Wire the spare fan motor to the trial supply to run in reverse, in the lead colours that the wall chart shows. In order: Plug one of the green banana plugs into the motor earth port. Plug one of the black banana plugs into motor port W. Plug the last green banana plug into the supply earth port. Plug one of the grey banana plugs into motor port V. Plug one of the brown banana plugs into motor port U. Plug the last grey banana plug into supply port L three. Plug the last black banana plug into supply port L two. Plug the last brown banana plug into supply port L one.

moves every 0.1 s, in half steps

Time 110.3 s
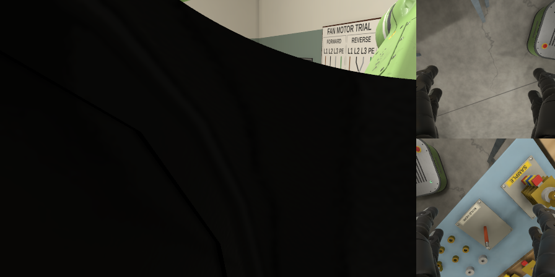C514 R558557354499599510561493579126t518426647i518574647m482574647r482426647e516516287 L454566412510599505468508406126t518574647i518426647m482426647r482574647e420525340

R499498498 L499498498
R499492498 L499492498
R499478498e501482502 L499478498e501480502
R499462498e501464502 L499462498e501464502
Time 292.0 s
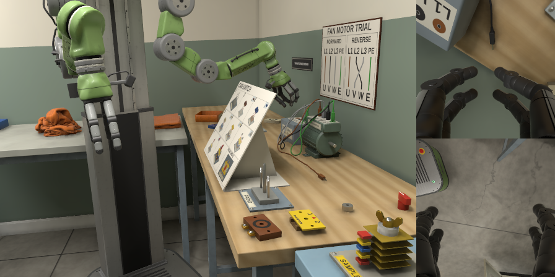C514 R443545442509600496537493407126t518426647i518574647m482574647r482426647e407502512 L592559649543590506442523578022t518519646i518481647m482481647r482519646e497519614

B510488501
B520478501
B524473501
B519478501
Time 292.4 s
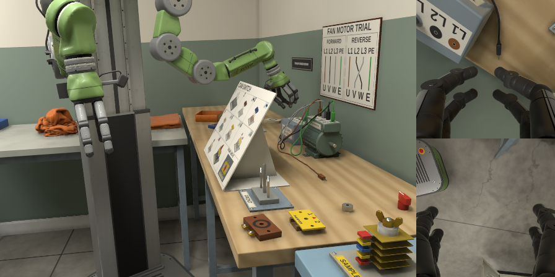C514 R440545431509599496537493407126t518426647i518574647m482574647r482426647e404502503 L589559638544590506441524577022t518519646i518481647m482481647r482519646e493519604

hold
L502504509
hold
hold
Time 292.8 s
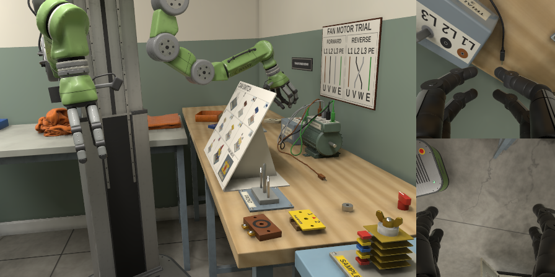C514 R439545429509599496537493407126t518426647i518574647m482574647r482426647e403502500 L588559637543590506441524577022t518519646i518481647m482481647r482519646e493519601

hold
hold
hold
hold
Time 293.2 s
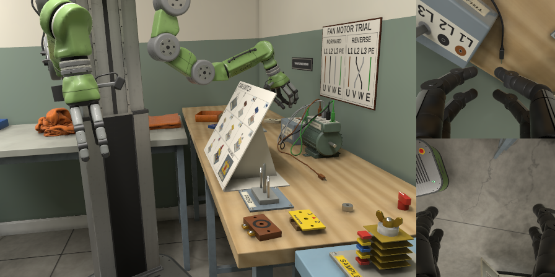C514 R440545429509600496537493407126t518426647i518574647m482574647r482426647e403502500 L588559637544590506441524577022t518519646i518481647m482481647r482519646e493519602

hold
hold
R500494510 L501504512498500501500
L505510516495500511500
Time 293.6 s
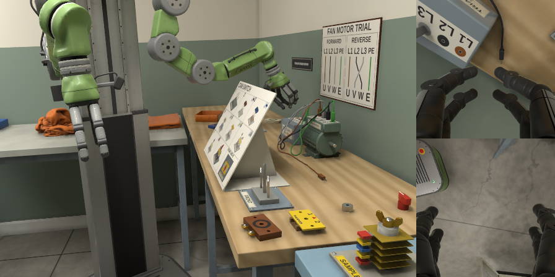C514 R439545429509599496537493407126t518426647i518574647m482574647r482426647e403502500 L588559637542590505441523577022t518519646i518481647m482481647r482519646e493519602

L507520522491498522500
L514540532488496534500
L518560539486496542500
L522572536489496545500
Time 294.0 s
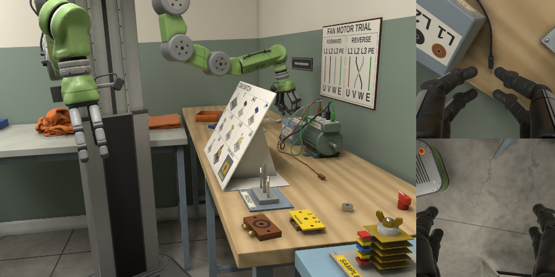C514 R439545429509600496537493407126t518426647i518574647m482574647r482426647e403502500 L591570644517598497434514574022t518519646i518481647m482481647r482519646e509512610

L519576529492496543500
L513564515498496531500
L506550505501498519500
L499540498502500509500
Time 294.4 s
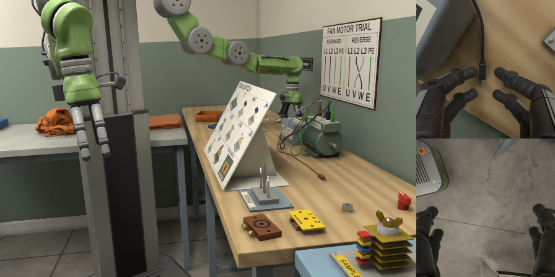C514 R440545429509600496537493407126t518426647i518574647m482574647r482426647e403502500 L594584647496600495431501572022t518519646i518481647m482481647r482519646e527502618

L498536497
L496530498
L497522502502500499500
L491512512503500498500
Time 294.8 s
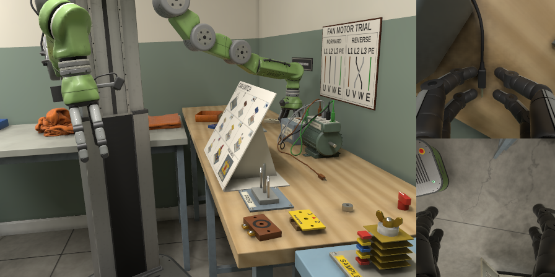C514 R439545429509600496537493407126t518426647i518574647m482574647r482426647e403502500 L593590647495600496431500573022t518519646i518481647m482481647r482519646e530501619

L483506517502500496500
L474502522504500495500
L467502522505500496500
L472500516503500498500m500501500
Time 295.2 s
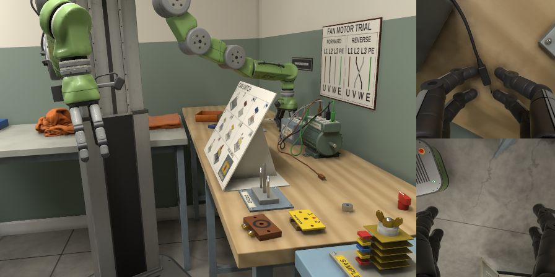C514 R439545429509600496537493407126t518426647i518574647m482574647r482426647e403502500 L589590651499600498431500573022t518519646i518481647m482480647r482519646e524506618

L482500506
L490500493502498499500
L491500484
L485500479502500499500
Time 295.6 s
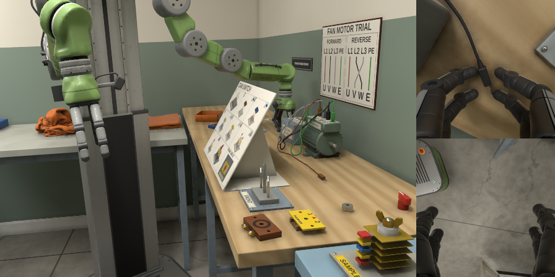C514 R440545429509600496537493407126t518426647i518574647m482574647r482426647e403502500 L587590650500600499431500572022t518519646i518481647m482482646r482519646e520509617

L479500478
L479502481
L483504487m500499500
hold
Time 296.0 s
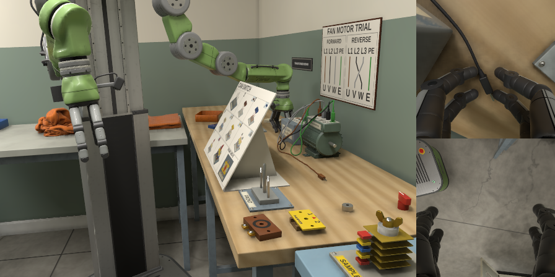C514 R439545429509600496537493407126t518426647i518574647m482574647r482426647e403502500 L584590646500600500431500572022t518519646i518481646m482482646r482519646e516512613

L496504498
hold
Lm500498501r500500501
L497504500500498500500i500499501
L496502505500484500500
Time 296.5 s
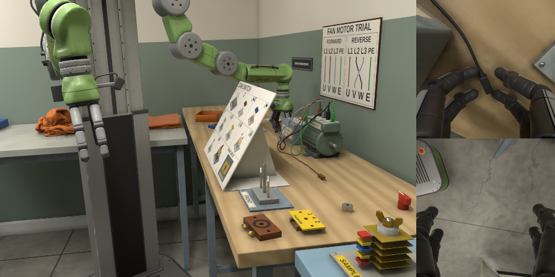C514 R439545429509600496537493407126t518426647i518574647m482574647r482426647e403502500 L584590646500600500431500572022t518519646i518482646m482482646r482519646e516512613

L497500510500466500500
L496500508498454501500
L497500500500450500500i500499500
L496500488500454500500r500501500
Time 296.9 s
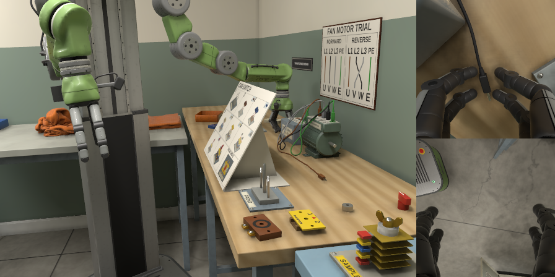C514 R439545429509600496537493407126t518426647i518574647m482574647r482426647e403502500 L584590647500600500413500549022t518519646i518481647m482480647r482518647e516511614

L493500480500462500500
L492500479500472500500
L490502480500480500500
L492504486
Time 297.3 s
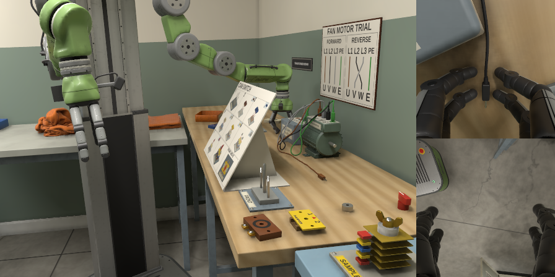C514 R439545429509600496537493407126t518426647i518574647m482574647r482426647e403502500 L583590643500600500405500530023t518519646i518481647m482480647r482519647e514512611

L494506492498496501500i500501500
Lm500501500
hold
hold
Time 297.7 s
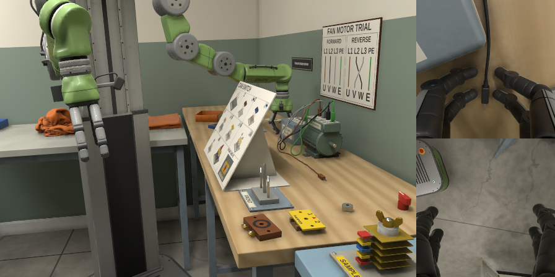C514 R439545429509600496537493407126t518426647i518574647m482574647r482426647e403502500 L582590642500600500404500527022t518519646i518481647m482481647r482519646e514512611

L496502498498496501500
L497498500498492501500
Li500499500
hold
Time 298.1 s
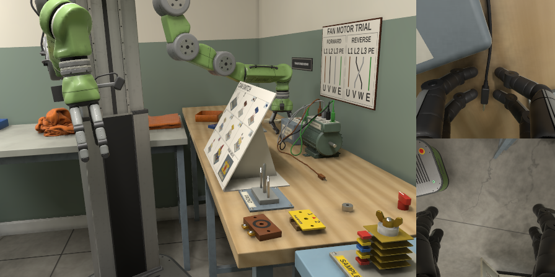C514 R440545429509600496537493407126t518426647i518574647m482574647r482426647e403502500 L582590642500600499403500523022t518519646i518481647m482481647r482519647e514512611

L498502501500500500500
L498506501
hold
hold
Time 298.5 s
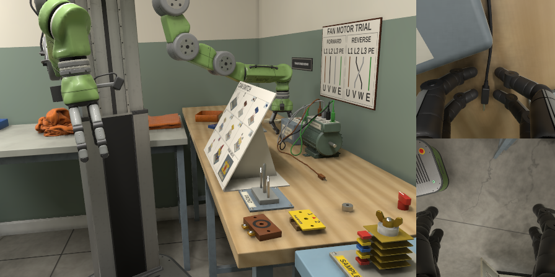C514 R439545429509599496537493407126t518426647i518574647m482574647r482426647e403502500 L583590642500600500403500523022t518519646i518481646m482482646r482519646e514512611

Lm500499500
hold
L497506500t500498500i500502500m500502500r500497500
L495506496t500496500i500504500m500504500r500495500
L495506494t500496500
L495506494t500496500i500504500m500504500r500496500
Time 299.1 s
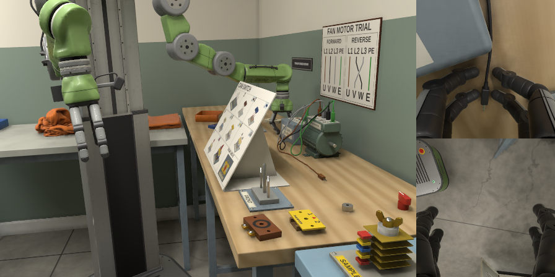C514 R439545429509599496537493407126t518426647i518574647m482574647r482426647e403502500 L582590641500600500403500523016t518516646i518484646m482484646r482516646e514512611

Lt500496500i500504500m500504500r500496500
Lt500496500i500504500m500504500r500496500
L496504498t500496500i500504500m500504500r500496500
L497496500t500496500i500504500m500504500r500499500
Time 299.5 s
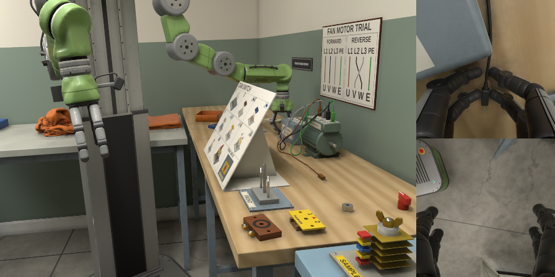C514 R439545429509600496537493407126t518426647i518574647m482574647r482426647e403502500 L582590641500600500403500523008t518511646i518488646m482487646r482513646e513512610

L496486501t500496500i500504500m500499500r500501500
L496468505t500496500i500504500
L496456505t500496500i500504500
L498468504t500495500i500505500
